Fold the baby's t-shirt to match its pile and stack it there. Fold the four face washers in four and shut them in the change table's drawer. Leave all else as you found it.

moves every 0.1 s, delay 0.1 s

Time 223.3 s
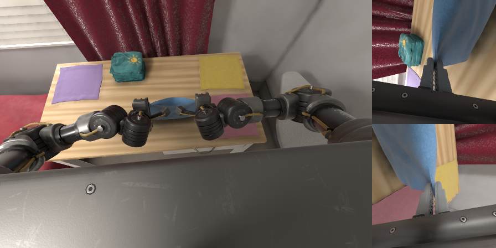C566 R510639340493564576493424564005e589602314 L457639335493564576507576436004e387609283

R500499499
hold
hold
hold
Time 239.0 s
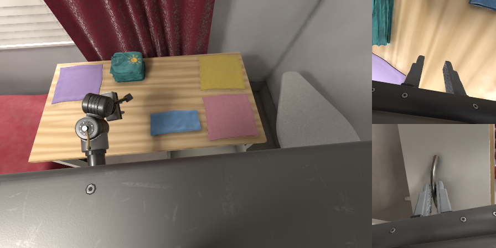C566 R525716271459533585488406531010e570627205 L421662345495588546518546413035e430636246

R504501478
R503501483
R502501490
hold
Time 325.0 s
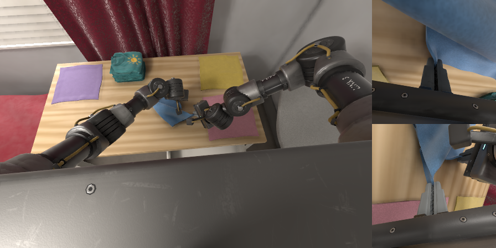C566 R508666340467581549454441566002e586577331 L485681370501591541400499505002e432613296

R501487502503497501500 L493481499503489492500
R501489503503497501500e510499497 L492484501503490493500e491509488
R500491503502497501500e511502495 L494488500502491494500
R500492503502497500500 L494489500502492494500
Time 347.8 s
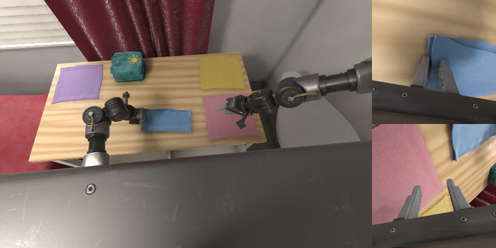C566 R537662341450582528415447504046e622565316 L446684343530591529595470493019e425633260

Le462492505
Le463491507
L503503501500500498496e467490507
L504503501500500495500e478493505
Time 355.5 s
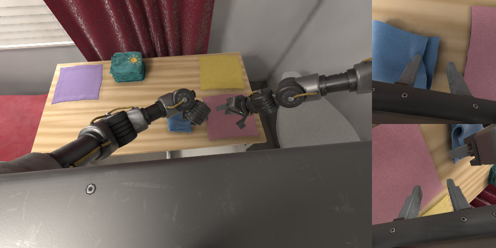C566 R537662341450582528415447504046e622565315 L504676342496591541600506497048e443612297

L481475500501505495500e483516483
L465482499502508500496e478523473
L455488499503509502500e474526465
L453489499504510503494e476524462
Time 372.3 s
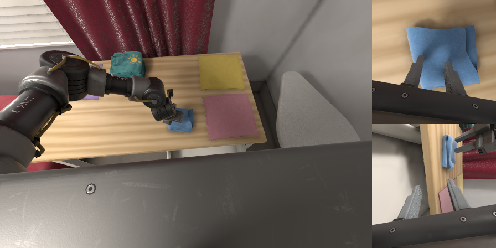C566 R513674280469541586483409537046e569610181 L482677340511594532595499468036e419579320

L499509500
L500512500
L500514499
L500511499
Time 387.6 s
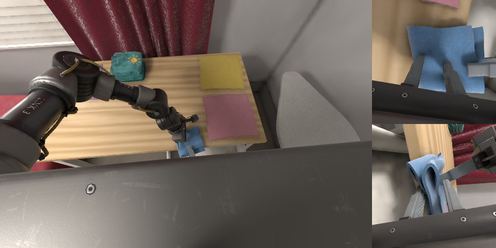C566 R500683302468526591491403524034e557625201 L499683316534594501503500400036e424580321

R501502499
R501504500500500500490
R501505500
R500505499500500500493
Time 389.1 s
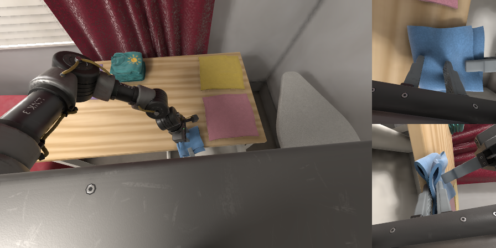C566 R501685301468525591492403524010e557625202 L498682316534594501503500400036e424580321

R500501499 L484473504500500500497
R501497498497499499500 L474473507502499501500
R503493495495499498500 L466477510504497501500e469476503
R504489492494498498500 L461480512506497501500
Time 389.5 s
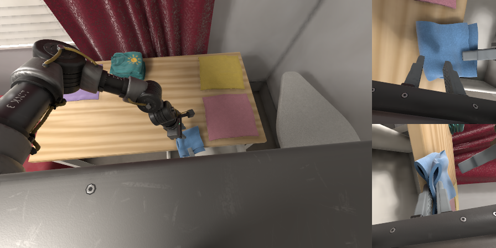C566 R501684301467526591491404525010e557625201 L493672318534594502504501400033e417572323

R503487490495498498500 L460481512506497501500
R502487489495498498500 L461484513506496502500
R502487489494498498500 L462487514506496502500
R502486488493495497500 L461491516506497502500e468486491
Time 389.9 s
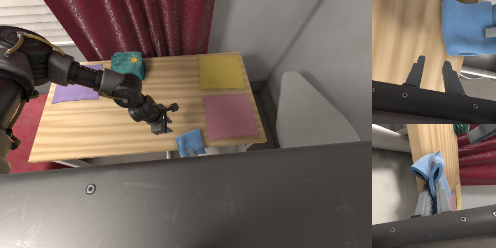C566 R502680297466534588488406532010e561622196 L477664323532594512508510401033e403564322

R502484486492492495500 L461494516506497502500
R502483482491491495500 L461497517506497504500e469498486
R502483480490490495500 L462499517507497506500e474503486
R502485480490490495500 L461500518508498508500e480500489
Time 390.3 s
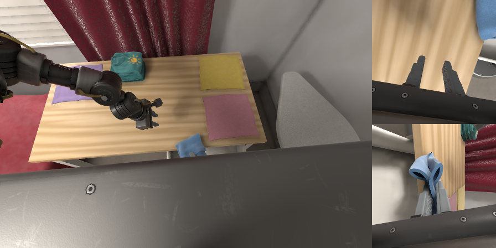C566 R503674291461546580479411541010e567618190 L461662329528594521512518402033e390561317

R501489481491489495500 L461500520508498509500e483495492
R501496483492487494500 L461500522508498508500
R500501484493485494500e522501506 L461500523508498508500e480502487
R499504485494484494500e524504512 L460500523508498508500
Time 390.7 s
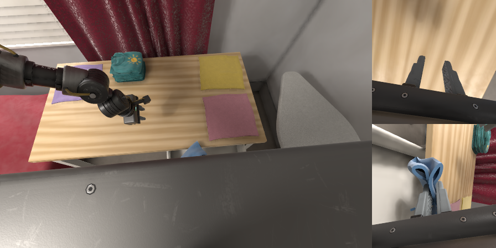C566 R503669284453558567466418547010e574615188 L446661337517593532512530405033e382560313

R498505486495483495500e525506516 L463500522508498508500
R498506487495482495500e525508521 L475500514
R498508488495482494500e524510525 L490500506502499502500
R498508489495483494500
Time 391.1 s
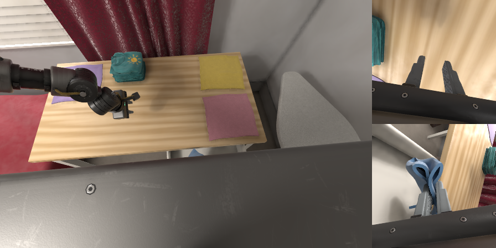C566 R503671278444566550450425543009e584617194 L432661345507591541511540409033e376560309

R498509491495483494500
R497511493496484494500
R497514495498484494500
R496516495499485495500
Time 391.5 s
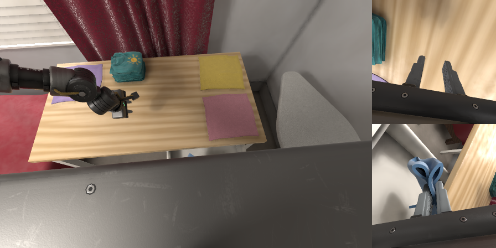C566 R502674274440573533435432534009e592622205 L431661345506591541511540409033e375559308

R496518495500485496500
R497520496500485495500
R497520497500485495500
R498520498500485495500
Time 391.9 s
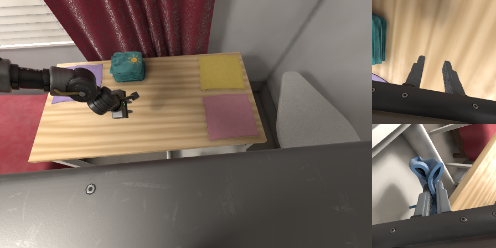C566 R500682272440577520426437521009e595625217 L431661345506591541511540409033e376560308

R499520498500486496500
R500519499500488497500
R501517500501490498500
R503516500501491498500
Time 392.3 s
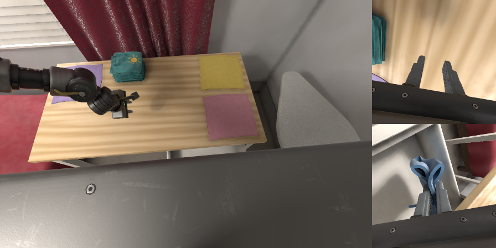C566 R500690271441580509420441506009e595628228 L431661345506591541511540409033e376559308

R504516500501492499500
R505516500501492499500
R505515501501492499500
R504509501
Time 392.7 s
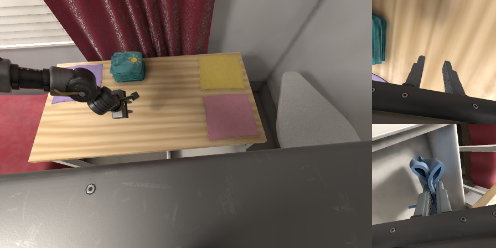C566 R501696272442581504419442496009e595629233 L431661345506591541511540409033e375560309

hold
L500500500
R500500499501499500500
hold
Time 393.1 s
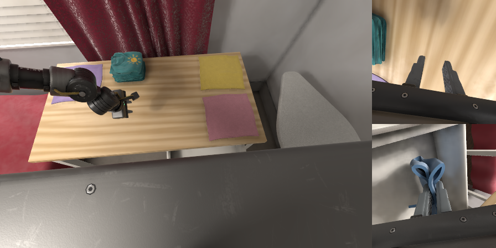C566 R502699272442582501418443493009e595630235 L431661345506591541511540409033e375559308

hold
hold
hold
R507505501
R514511501500499501500
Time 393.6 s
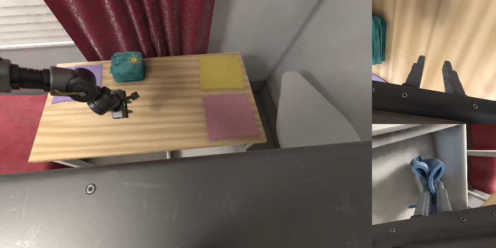C566 R502699272442582502419442492009e596629235 L431661345506591541511540409033e376560308

R519514502
R520513502
R520512502500500501500e510495498
R522512502500500502500
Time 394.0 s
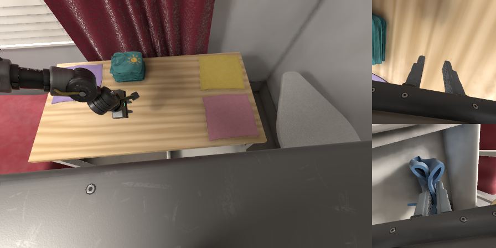C566 R509704272441581501419442492009e599628236 L431661345506591541511540409033e375560308

R522511502
R523511502501499502500
R524510502
R524509502500500502500
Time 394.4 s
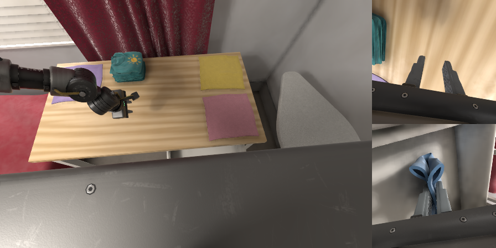C566 R518708273440580501421440492009e604626236 L431662345506591541511540409033e376560309

R523508502
R521507502500500502500
R521506502500499502500
R520505502500499502500
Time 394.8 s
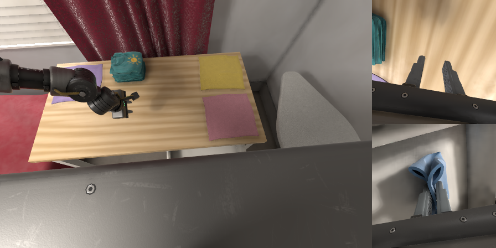C566 R527712274438578501422438493009e609623237 L431662345506591541511540409033e375560308

R520505503
R519504502500500502500
R512502501
hold
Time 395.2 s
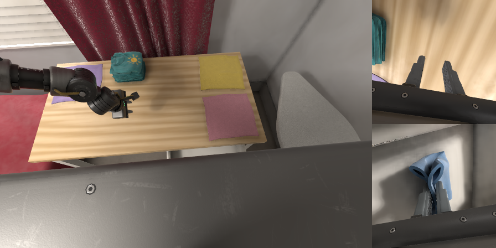C566 R535714275436577501423436493009e612621239 L431662345506591541511540409033e375560308

hold
R500500500
hold
hold
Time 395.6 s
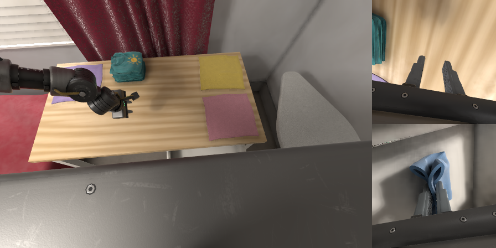C566 R536714275436576501424436493009e613621239 L431662345506591541511540409033e376560309

hold
R500506500
R500512500
R499515500
R500513500
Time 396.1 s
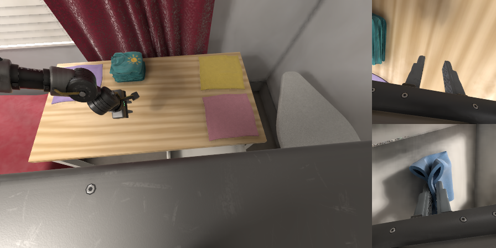C566 R536716275435576501424436493009e612622240 L431661345506591541511540409033e375560309

R500511500501500499500
R500509500501500498500
R500506499
hold
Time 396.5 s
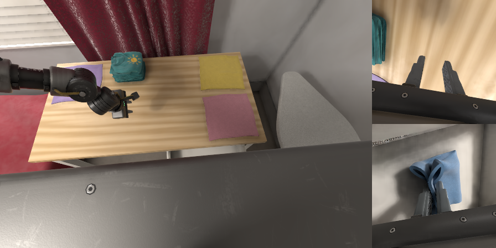C566 R536721275436577501423437493009e609624241 L431662345506591541511540409033e375560308

R500500500500499500500
hold
hold
R501501500500500495510
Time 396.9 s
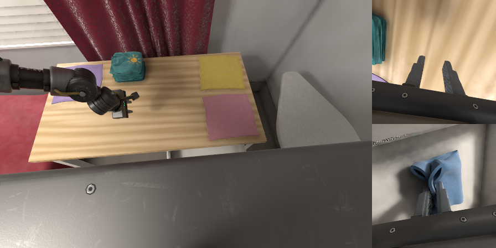C566 R536722275437577501423437492009e609624241 L431662345506591541511540409033e376560308

R503502500501500490522e498501492
R505503500502500485500
R507503500502500482532
R509502501502500481500
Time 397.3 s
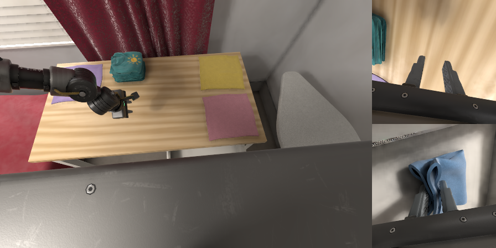C566 R537722275446584502416447492029e608624239 L431661345506591541511540409033e375560308

R511501501502500482517
R511500501502500484500
R510499501501500487500
R506500501501500492500
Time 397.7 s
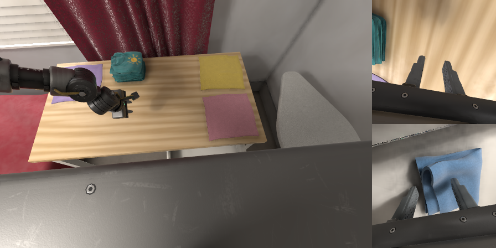C566 R541723276469595504405469491060e607624237 L431661345506591541511540409033e376559308

R502499501
R500492500502501499500
R500485500504501499500
R500480499505501498500
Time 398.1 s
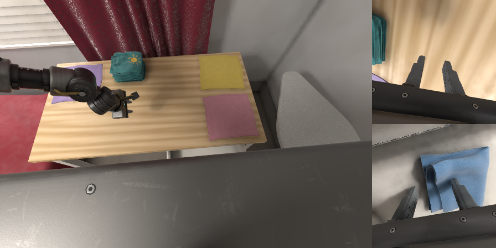C566 R543721276476597506403476491060e607624237 L431661345506591541511540409033e376559308

R499477499505501498503
R497474500505501498500
R495473501506501499506
R489470502506501499500e502496488
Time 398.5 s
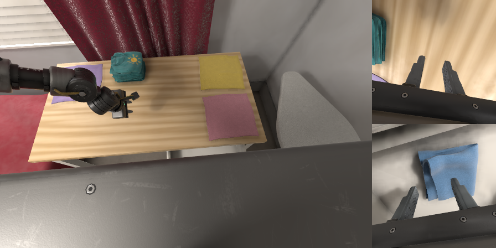C566 R542712276478597513403480490062e611621233 L431661345506591541511540409033e375560309

R485468503506501499504
R480465504506501499500
R479466504506501499500
R486478502
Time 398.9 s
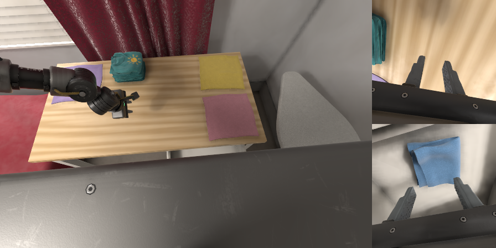C566 R537700277480596521402482490070e611620229 L431661345506591541511540409033e375560309

R494492501
hold
hold
R501500500
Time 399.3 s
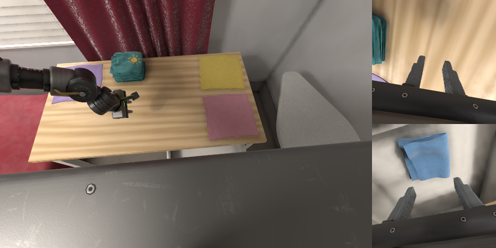C566 R533694277480595524402482490070e610621228 L431662345506591541511540409033e376560308

hold
R500498500500501500500
R500491501500505501500
R501484503500509503500
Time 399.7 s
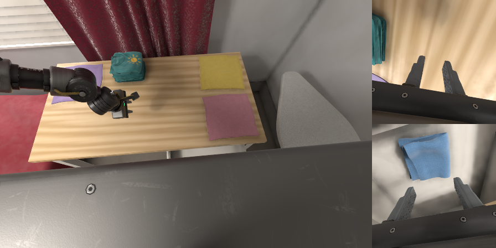C566 R533694278481595524402482491070e610621228 L431661345506591541511540409033e376560309

R501479504501511504500
R502478504501511504503
R501479505501511504500
R502482506500511503500
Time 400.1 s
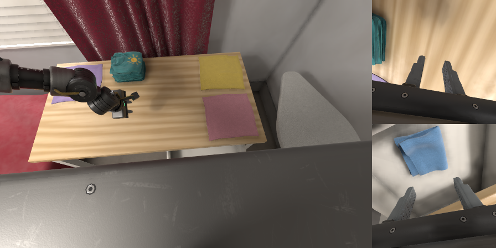C566 R533686279479594527403478504070e610620226 L431661345506591541511540409033e375560308

R501482507500511503500
R501482508501512504500
R502486508501512504500
R503490508501511504500
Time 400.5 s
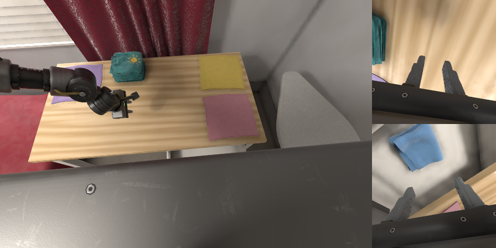C566 R534678281479593531406473519073e607621221 L431661345506591541511540409033e375560308

R503491509501511504503
R503492510500512504500
R502494510499512504500
R502496511498511504500
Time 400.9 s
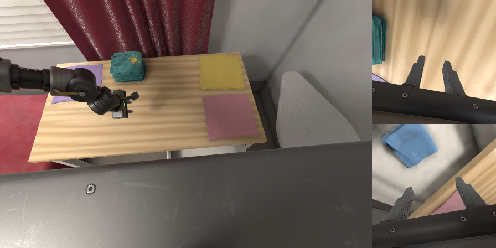C566 R535674285479591535412467533076e604622218 L431661345506591541511540409033e375560308

R502498512497511504500e523497532
R502498513496511504500e534492548
R502498513496509504500e538486559
R501498510497508504500e537482566
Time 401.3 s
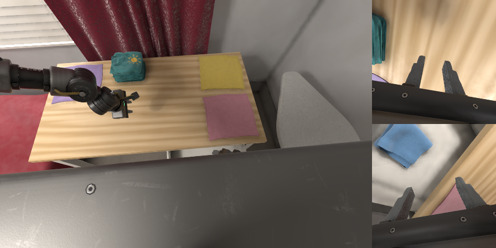C566 R536673290479591535420464548076e611621229 L431661345506591541511541409033e376560309

R502498507497507503500e529481567
R502499507497507503500e520481566
R503499508496507503500e510485560
R505500510495509504500e502488554
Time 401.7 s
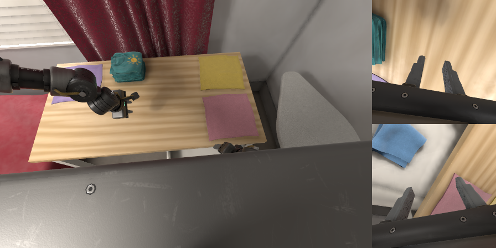C566 R536672294479592534427462557076e622614254 L431662345506591541511540409033e375560308

R508501513495510504500e498489548
R507502515495511504500e496491539
R507502516495511504500
R506501517495511504503
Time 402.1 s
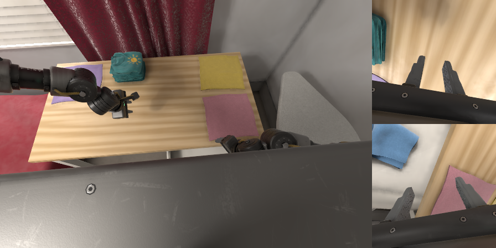C566 R538671300478592533438461568076e622610272 L431662345506591541511540409033e376560308

R505500518496511504500
R504500519496511504500
R504500519496511504500
R503500517496510503500
